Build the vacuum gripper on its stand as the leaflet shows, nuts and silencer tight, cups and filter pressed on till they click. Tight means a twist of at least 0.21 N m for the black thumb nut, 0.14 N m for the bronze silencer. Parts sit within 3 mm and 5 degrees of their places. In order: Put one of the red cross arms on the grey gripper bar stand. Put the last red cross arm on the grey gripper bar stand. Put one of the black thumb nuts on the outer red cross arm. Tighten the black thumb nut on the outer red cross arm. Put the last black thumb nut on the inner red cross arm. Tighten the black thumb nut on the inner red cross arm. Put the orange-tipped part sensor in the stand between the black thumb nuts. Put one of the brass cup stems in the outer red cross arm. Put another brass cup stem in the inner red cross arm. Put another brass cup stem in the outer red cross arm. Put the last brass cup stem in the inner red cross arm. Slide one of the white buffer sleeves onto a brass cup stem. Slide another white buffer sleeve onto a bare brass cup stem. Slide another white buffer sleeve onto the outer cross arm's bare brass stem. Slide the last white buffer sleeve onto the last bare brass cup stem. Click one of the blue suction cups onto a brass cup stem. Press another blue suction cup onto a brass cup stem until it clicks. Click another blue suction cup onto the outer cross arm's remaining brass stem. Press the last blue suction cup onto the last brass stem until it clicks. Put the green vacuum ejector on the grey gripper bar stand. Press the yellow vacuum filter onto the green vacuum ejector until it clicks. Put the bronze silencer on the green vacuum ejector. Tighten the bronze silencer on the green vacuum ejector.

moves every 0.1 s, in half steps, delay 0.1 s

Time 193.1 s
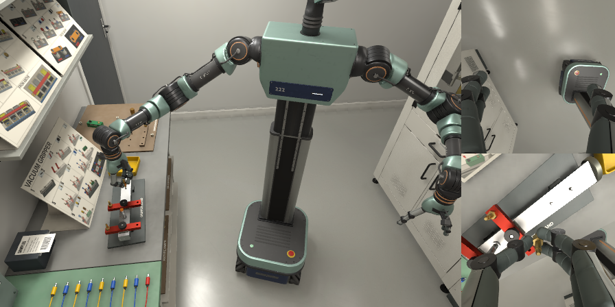C541 R405725449501600504532496595005t500485645i512506646m488508647e450663511 L685729416500600500402500518126t500575645i512426647m488426647e704654492

B518513546
B514509536
B508505522
B503502510
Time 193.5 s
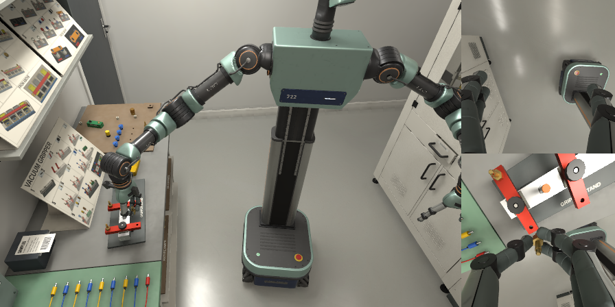C541 R419725423501600504522496598005t500485645i512506646m488508647e456663491 L700730422500600500400500507126t500575645i512426647m488426647e711654499

R497500505499500498500
hold
hold
hold
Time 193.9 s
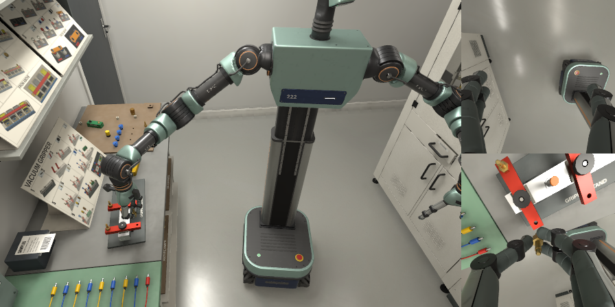C541 R418726424501600504521496598005t500485645i512506646m488508647e457663490 L700729423500600500400500506126t500575645i512426647m488426647e711655500

hold
hold
hold
hold
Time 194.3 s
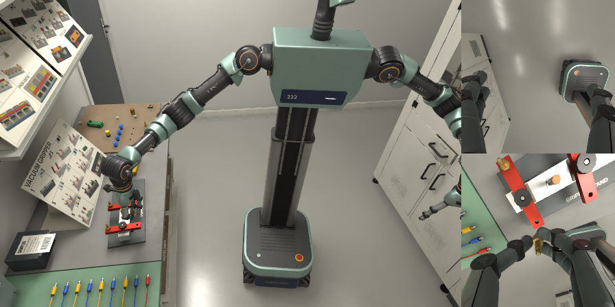C541 R418726423501600504521496598005t500485645i512506646m488508647e457663490 L700729422500600500400500506126t500575645i512426647m488426647e711655500

R497520505499500498500
R495542504
R495554504499500498500i500494498m500493497
R497548503497500500500
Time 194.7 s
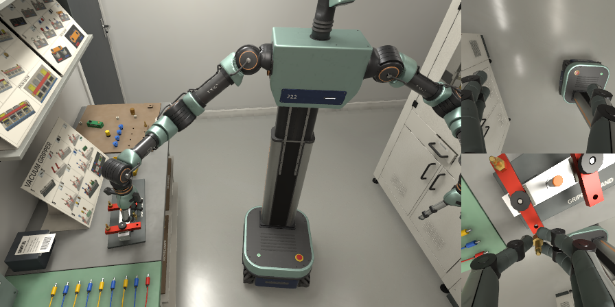C541 R417734424503600503521496598005t500485645i512506646m488508646e459665488 L700729422500600500400500506126t500575645i512426647m488426647e711655500

R500530503
Ri500493497m500492497
hold
hold
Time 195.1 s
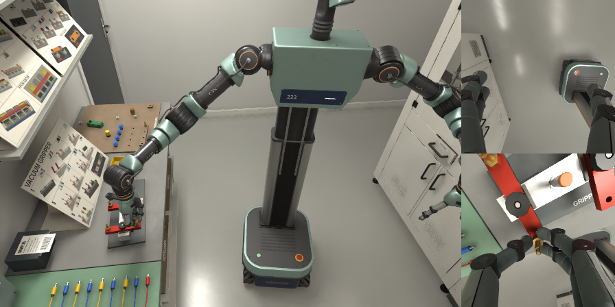C541 R417737424502600503521497598005t500485645i512506647m488508646e460666488 L700729422500600500400500506126t500575645i512426647m488426647e711655500

hold
Rt500506498i500496498m500495498
R498498501
R498500501
R500502500
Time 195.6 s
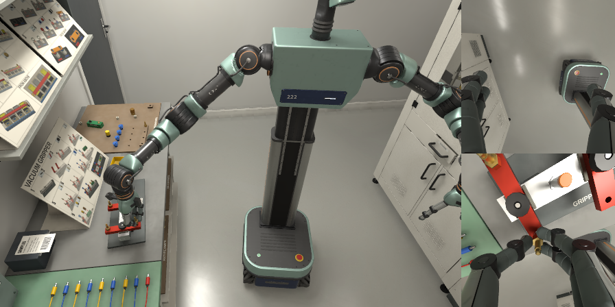C541 R417737424502600503521497598005t500485645i512506646m488508646e460666488 L700729422500600500400500506126t500575645i512426647m488426647e711655500

R501502502
R501502502
R500504503
R501506502
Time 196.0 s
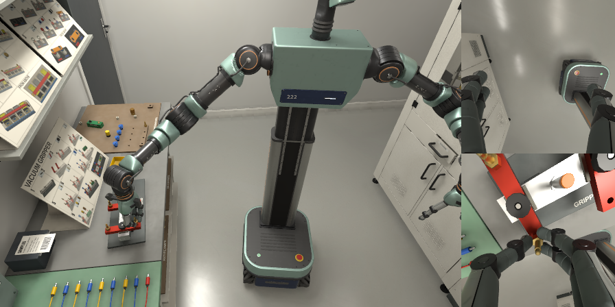C541 R417738423502600502521497598005t500485645i512506646m488508646e460666487 L700729422500600500400500506126t500575645i512426647m488426647e711655500

R501508502
R500508503
R500508503
R500506503
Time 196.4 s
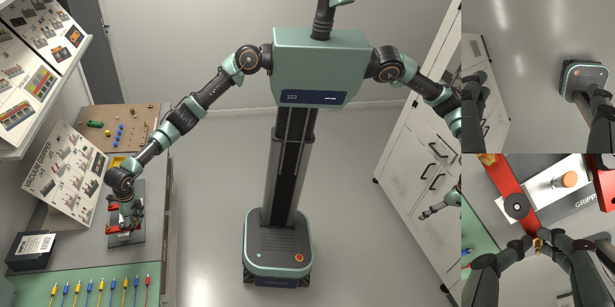C541 R417740424502600503521497598005t500485645i512506646m488508646e461667486 L700729422500600500400500506126t500575645i512426647m488426647e711655500

hold
hold
Rt500503499i500498499m500497499
Rt500501500i500500501m500499500
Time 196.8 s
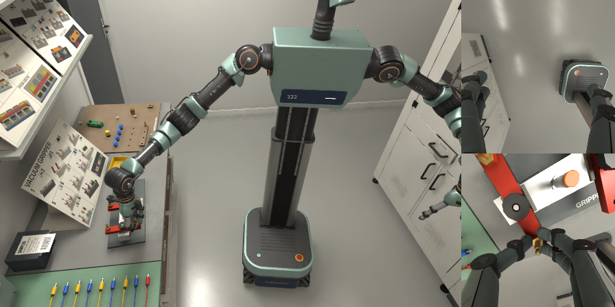C541 R417740424502600502521497598005t500485645i512506646m488508647e461667486 L700729422500600500400500506126t500575645i512426647m488426647e711655500

Rt500498500i500502500m500502500
Rt500497500i500503500m500503500
Rt500496500i500505500m500504500
Rt500493500i500513500m500511500
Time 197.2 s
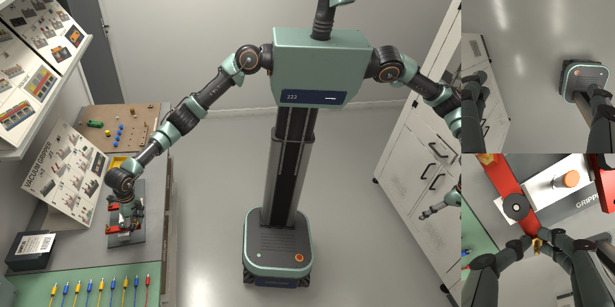C541 R417741424502600503521497598009t500482646i512508646m488509646e461667486 L700729422500600500400500506126t500575645i512426647m488426647e711655500

Rt500495500i500514500m500512500
Rt500499500i500514500m500513500
Ri500505500m500510500
R501498502t500502500i500500501m500502501
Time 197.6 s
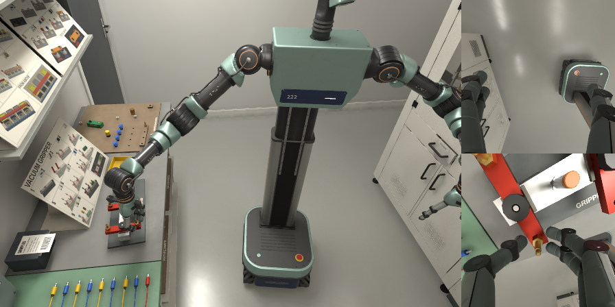C541 R417741424502600503521497598027t500478646i512522646m488523646e461667486 L700729422500600500400500506126t500575645i512426647m488426647e711655500

R501480502i500498501
R501446502m500497500
R511434509500504500500
R532446525503512500500
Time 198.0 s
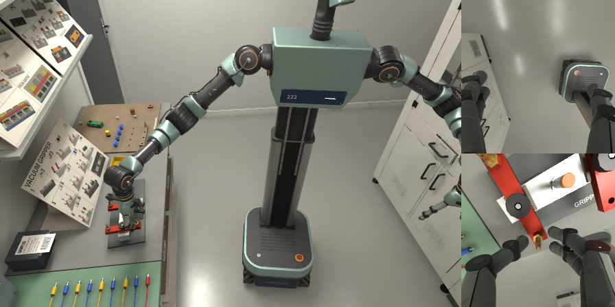C541 R418732424502600502522497597025t500479646i512520647m488521647e458665490 L700729422500600500400500506126t500575645i512426647m488426647e711655500

R539470527503512500500m500499500
R521486516t500499500
R507496505
hold
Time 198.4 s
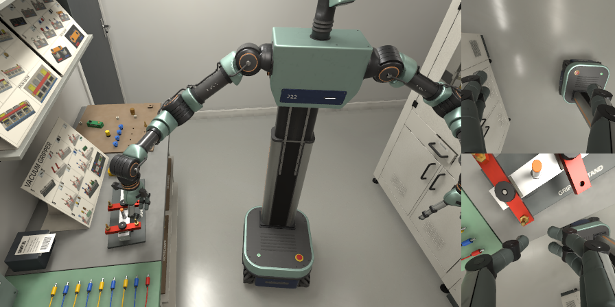C541 R423728428502600504527496596025t500478646i512520647m488521647e455664497 L700729423500600500400500506126t500575645i512426647m488426647e711655500

hold
hold
hold
B497498494
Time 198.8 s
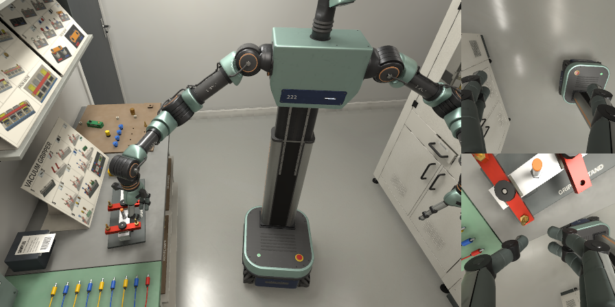C541 R423729427502600504527496596025t500478646i512520647m488521647e455664497 L700729422500600500400500506126t500575645i512426647m488426647e711655500

B492495482
R498498504 B487491469
B482488457
B477485448
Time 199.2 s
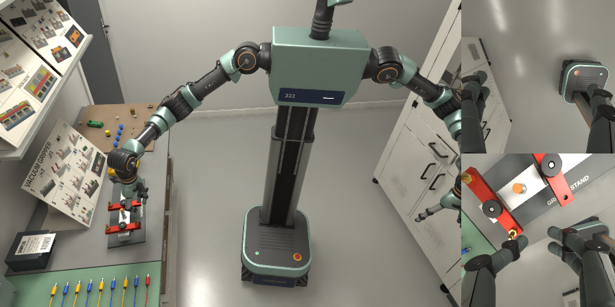C541 R415728441502600504534496594025t500478646i512520647m488521647e450664513 L691730418500600500401500513126t500575645i512426647m488426647e706654494

B472483438
B469481430
B467480425
B466480423
